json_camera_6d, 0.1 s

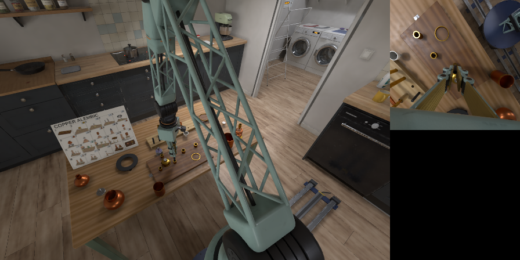R -131 137 992, 1 73 69, -21 68 -71, 11. Base. Camera 898, 0 -73 -68
{"arm": {"position": [-0.131, 0.137, 0.992], "rotation": [0.978, 0.135, -0.158, -0.207, 0.675, -0.708], "gripper": 0.011}, "base": [0.000, 0.000, 0.000]}

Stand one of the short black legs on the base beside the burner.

{"arm": {"position": [-0.131, 0.144, 0.998], "rotation": [0.978, 0.134, -0.160, -0.208, 0.673, -0.709], "gripper": 0.007}, "base": [0.000, 0.000, 0.000]}
